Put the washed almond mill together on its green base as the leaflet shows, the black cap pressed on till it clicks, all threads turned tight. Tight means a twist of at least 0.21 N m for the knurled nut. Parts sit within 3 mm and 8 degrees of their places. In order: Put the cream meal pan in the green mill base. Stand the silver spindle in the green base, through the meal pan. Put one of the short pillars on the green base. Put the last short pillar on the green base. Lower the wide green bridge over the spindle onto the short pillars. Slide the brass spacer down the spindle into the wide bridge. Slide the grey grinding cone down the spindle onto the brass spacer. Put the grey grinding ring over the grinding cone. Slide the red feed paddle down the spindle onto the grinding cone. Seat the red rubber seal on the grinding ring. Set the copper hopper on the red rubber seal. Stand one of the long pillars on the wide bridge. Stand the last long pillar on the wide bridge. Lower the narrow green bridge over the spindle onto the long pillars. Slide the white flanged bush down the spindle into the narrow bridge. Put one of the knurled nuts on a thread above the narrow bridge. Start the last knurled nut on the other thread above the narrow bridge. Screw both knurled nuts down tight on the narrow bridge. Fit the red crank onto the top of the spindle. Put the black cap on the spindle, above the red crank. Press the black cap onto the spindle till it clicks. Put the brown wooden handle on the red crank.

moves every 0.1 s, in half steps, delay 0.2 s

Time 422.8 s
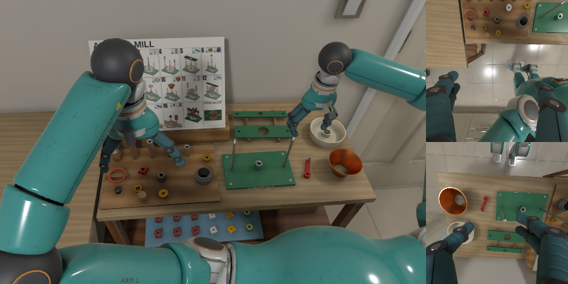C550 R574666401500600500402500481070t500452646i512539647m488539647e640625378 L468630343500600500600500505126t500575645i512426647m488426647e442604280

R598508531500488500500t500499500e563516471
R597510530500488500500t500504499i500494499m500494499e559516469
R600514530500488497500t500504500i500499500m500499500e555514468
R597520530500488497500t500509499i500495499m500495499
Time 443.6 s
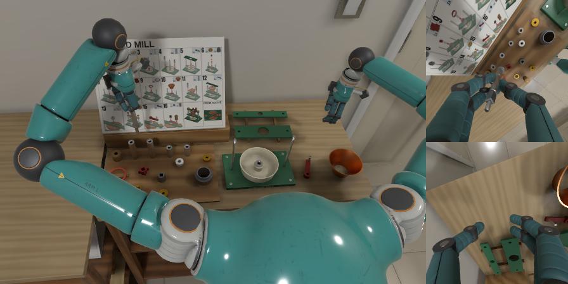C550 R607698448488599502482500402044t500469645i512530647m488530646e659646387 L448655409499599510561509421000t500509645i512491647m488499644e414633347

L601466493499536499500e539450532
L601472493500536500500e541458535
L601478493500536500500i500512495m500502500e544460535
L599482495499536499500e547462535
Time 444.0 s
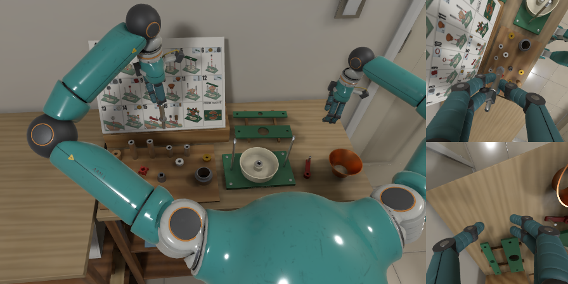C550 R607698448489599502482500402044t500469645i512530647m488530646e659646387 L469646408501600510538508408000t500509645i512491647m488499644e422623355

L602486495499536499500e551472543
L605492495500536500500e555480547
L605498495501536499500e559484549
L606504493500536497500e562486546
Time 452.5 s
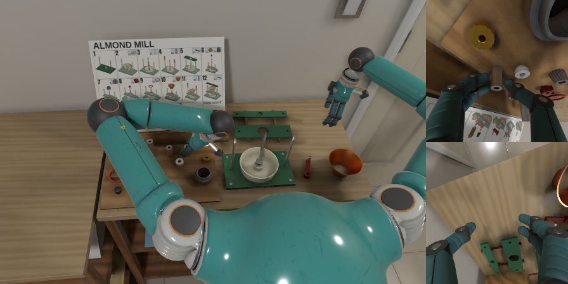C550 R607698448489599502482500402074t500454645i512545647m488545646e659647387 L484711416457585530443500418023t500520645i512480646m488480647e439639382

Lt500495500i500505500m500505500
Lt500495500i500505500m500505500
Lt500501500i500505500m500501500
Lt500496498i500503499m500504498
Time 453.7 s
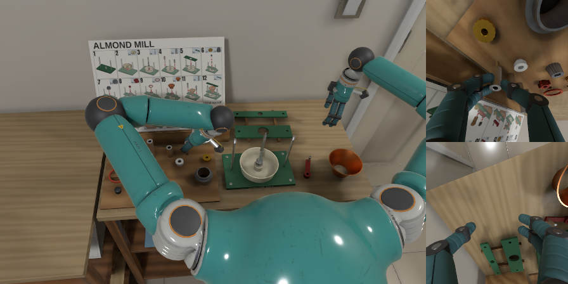C550 R607698448489599502482500402074t500454645i512545647m488545646e659647387 L484705416458585530443500418009t500513645i512487646m488487646e439636381

L536402494e527436494
L550404492499500499500t500486494i500510496m500512495e544422494
L564410489497500497500e557416493
L574420488497498497500e564432501
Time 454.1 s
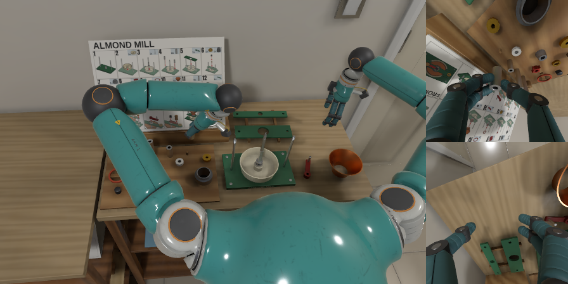C550 R607698448489599502482500402074t500454645i512545647m488545646e659647387 L490685415459586530442500418009t500513645i512487646m488487646e441626379

L584428487i500511496m500513495e572450509
L591440486497500497500t500485494e577464515
L595448485e582470514
L600456483499500496500t500485493i500512495e586472510
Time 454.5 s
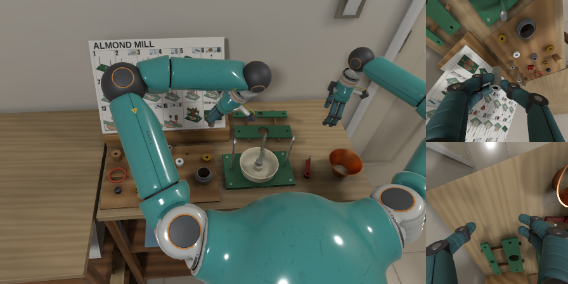C550 R607698448489599502482500402074t500454645i512545647m488545646e659647387 L507668412460587528443500418009t500513645i512487646m488487646e455611379

L602466483t500484493m500514494e590480508
L605470483497500497500i500513495e596484506
L607480485497500497500t500484492m500515494e599490503
L607488485i500513494e599494497
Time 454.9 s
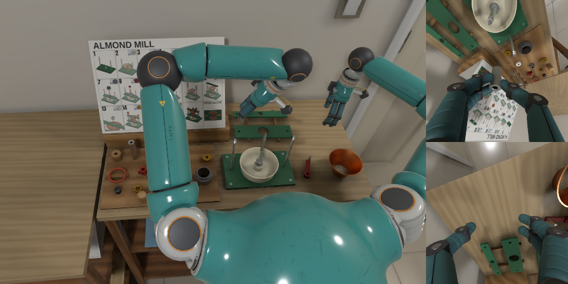C550 R607698448489599502482500402074t500454645i512545647m488545646e659647387 L529659408462589527443500418009t500513645i512487646m488487646e474605382

L607498482500500497500t500483492e602502495
L607508482499500496500i500514494e601510490
L594522486
L572536489
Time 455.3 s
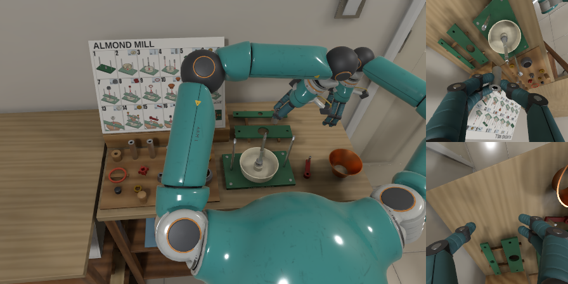C550 R607698448489599502482500402074t500454645i512545647m488545646e659646387 L552657405463590525443500418009t500512645i512487646m488487646e497604381

L543540493
L517538498
L503526500
L499512501
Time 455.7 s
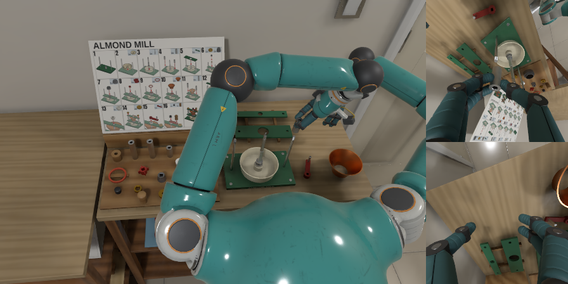C550 R607698448489599502482500402074t500454645i512545647m488545646e659647387 L566664403464590525443500418009t500512645i512487646m488487646e512608380

hold
hold
hold
L500504500502500496500
L499508499504500493500
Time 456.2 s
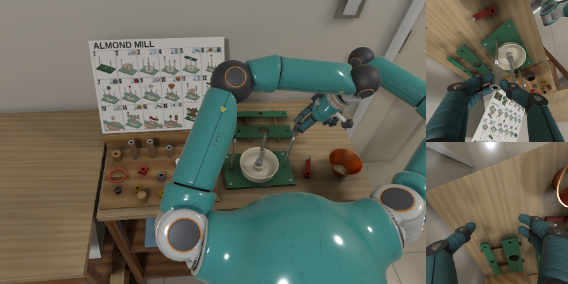C550 R607698448489599502482500402074t500454645i512545647m488545646e659647387 L566667403464590525443500418009t500512645i512487646m488487646e513610381

L499512499504500493500
L499516499504500493500
L500524500
L500532500
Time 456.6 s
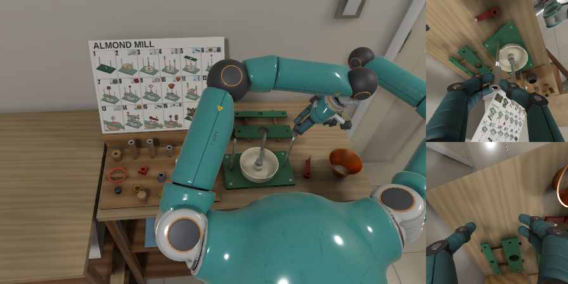C550 R607698448489599502482500402074t500454645i512545647m488545646e659647387 L566668403468591527443504418009t500512645i512487646m488487646e510610382

L501536501
L500540503
L500552500e507516507
L500562500e507522510
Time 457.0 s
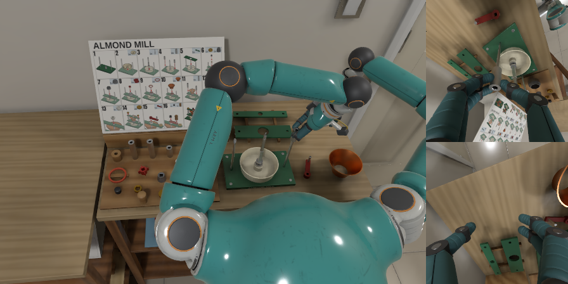C550 R607698448489599502482500402074t500454645i512545647m488545646e659647387 L566675403470591528443506418009t500512645i512487646m488487646e510612384

L500568500
L501572501
L501570501
L501570501
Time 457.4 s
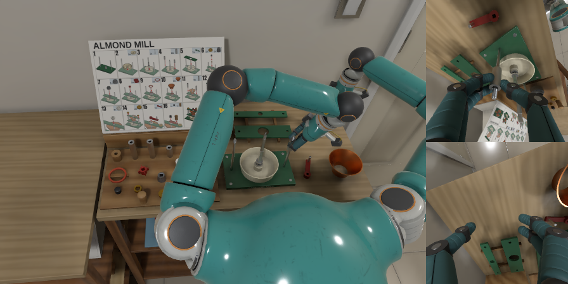C550 R607698448489599502482500402074t500454645i512545647m488545646e659647387 L566688402469591528443506418009t500512645i512487646m488487646e511618387

L500566503
L500560503
L501546501
L501530501
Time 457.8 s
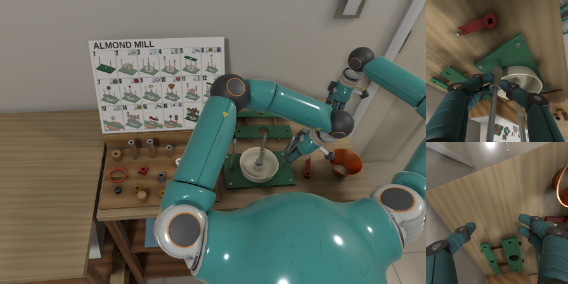C550 R607698448489599502482500402074t500454645i512545647m488545646e659647387 L566703402469591527443506418009t500513645i512487646m488487646e513626389

L501514501
hold
hold
L501502501501500501500t500492497i500507497m500508497
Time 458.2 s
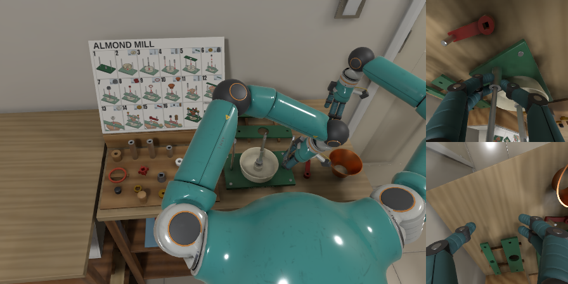C550 R607698448489599502482500402074t500454645i512545647m488545646e659647387 L566710402469591527443506418009t500513645i512487646m488487646e514630390

Lt500501500i500501500m500501500
Lt500501500i500498500m500499500
Lt500502500i500497500m500497500
Lt500503500i500495500m500496500
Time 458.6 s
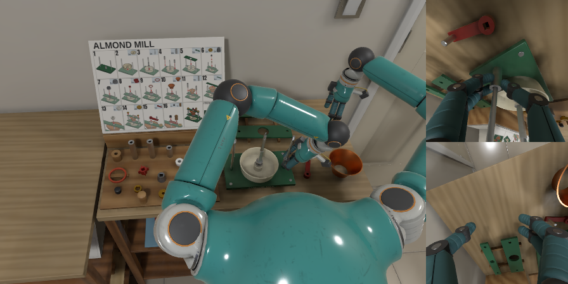C550 R607698448489599502482500402074t500454645i512545647m488545646e659647387 L566710402469591528443506418011t500515645i512487646m488486647e514630390

Lt500508500i500491500m500492500
Lt500509500
Lt500506500
hold
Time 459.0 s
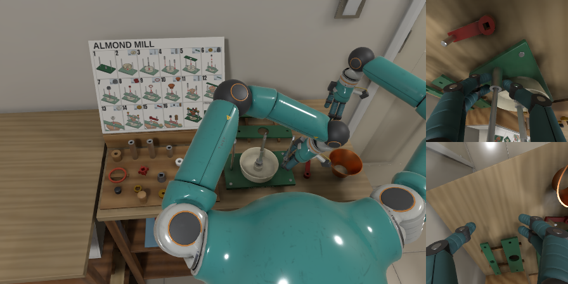C550 R607698448489599502482500402074t500454645i512545647m488545646e659647387 L566710403469591528443506418022t500520645i512481646m488481647e514630390

hold
L500492500
L500480500
L500462500
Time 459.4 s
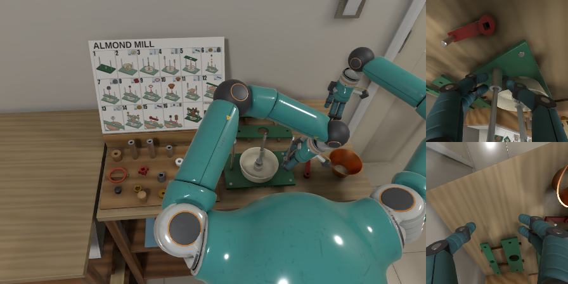C550 R607698448489599502482500402074t500454645i512545647m488545646e659647387 L566710402469591528443506418030t500524645i512477646m488477647e514630390

L499442499e488462490
L499428499e489454486
L500420500
L500416500
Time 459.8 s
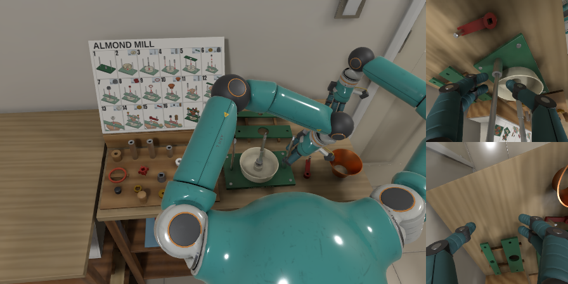C550 R607698448489599502482500402074t500454645i512545647m488545646e659647387 L566700403469591528443506418030t500524645i512477646m488477647e513625389

L499414499
L489408500
L474404502
L452410504500500503500
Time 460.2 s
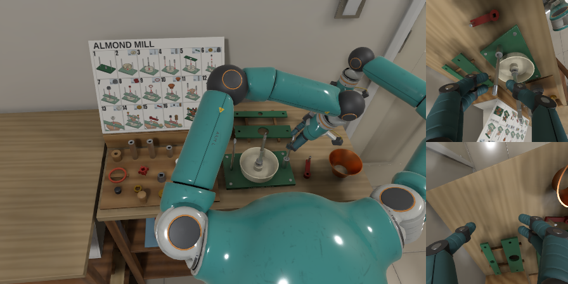C550 R607698448489599502482500402074t500454645i512545647m488545646e659647387 L566682403469591528443506418030t500524645i512477646m488477647e511616386

L428428508e434458488
L409450511500500503500
L398474514500500506500
L391492515
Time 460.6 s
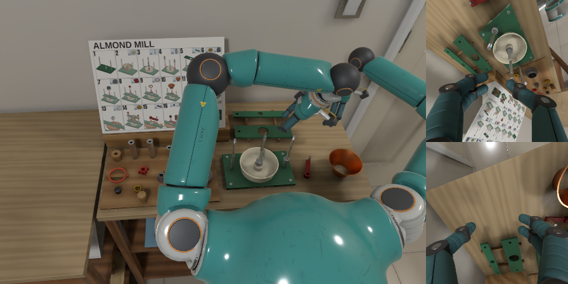C550 R607698448489599502482500402074t500454645i512545647m488545646e659647387 L553664404468590529443506418030t500524645i512477646m488477647e500607383

L391508515500500506500e401502497
L394518512500500506500e407506491
L395526514500498506500e408514490
L396532512500498506500e410522489
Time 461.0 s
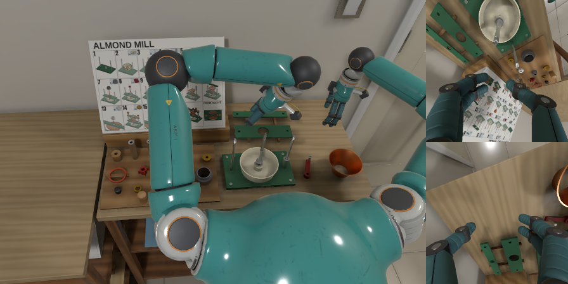C550 R607698448489599502482500402074t500454645i512545647m488545646e659647387 L530663407465589529442504418030t500524645i512477646m488477647e478605382

L398536514501500504500e410524483
L399542512501500504500e416528480
L401546511500500506500e419532478
L405550513500500506500e424534475
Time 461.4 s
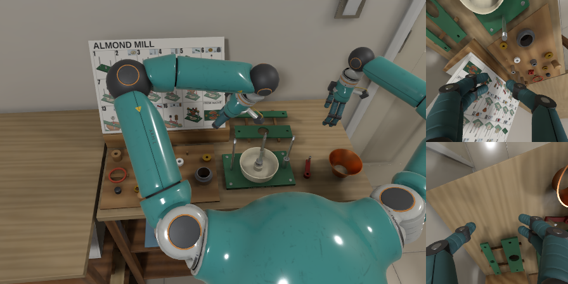C550 R607698448489599502482500402074t500454645i512545647m488545646e659647387 L507670410462588530442503418030t500524645i512477646m488477647e458609379

L405554513e427536469
L406560511501500504500
L412564511
L423564509500500503500
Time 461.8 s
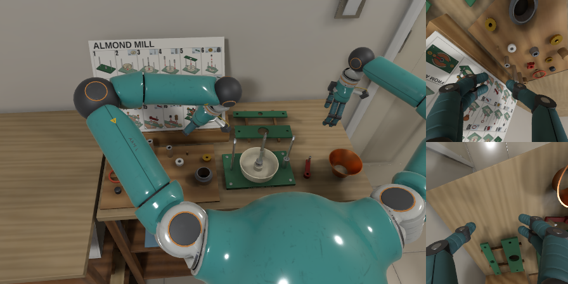C550 R607698448489599502482500402074t500454645i512545647m488545646e659647387 L486682412460587530442501418030t500524645i512477646m488477647e441617373

L439562508500500503500
L462554506
L481540504
L494524500
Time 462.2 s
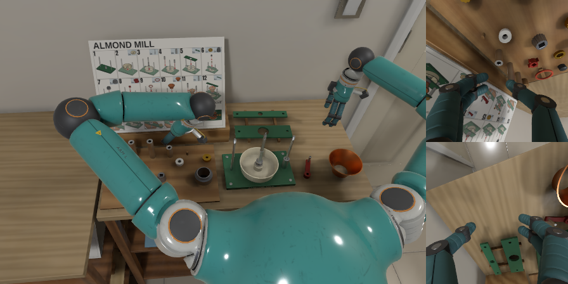C550 R607698448489599502482500402074t500454645i512545647m488545646e659646387 L470695414458586530442500418030t500524645i512477646m488477647e429625368

L499510499
hold
hold
L501510501t500502500i500498500m500498500
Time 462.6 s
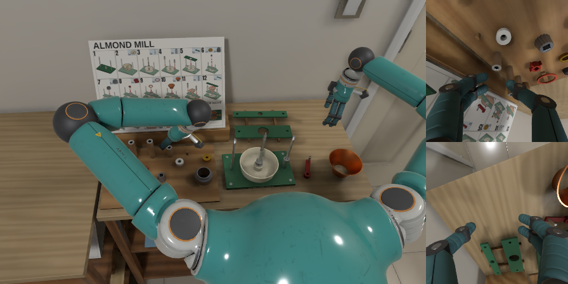C550 R607698448489599502482500402074t500454645i512545647m488545646e659646387 L469700414458586530442500418030t500524645i512477646m488477647e428629367

L501524501501500501500
L501540501t500501500e508510514
L501546501
L500540503
L499530501
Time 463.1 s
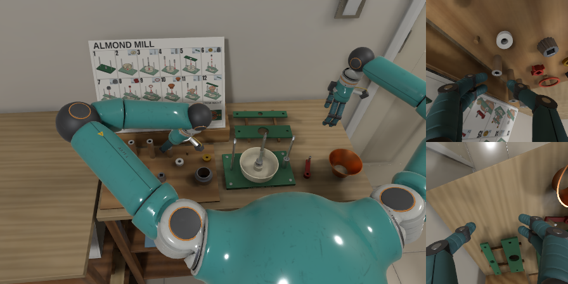C550 R607698448489599502482500402074t500454645i512545647m488545646e659646387 L469705414458585531442501418033t500526645i512476646m488476647e429630369

L500516500
hold
hold
hold
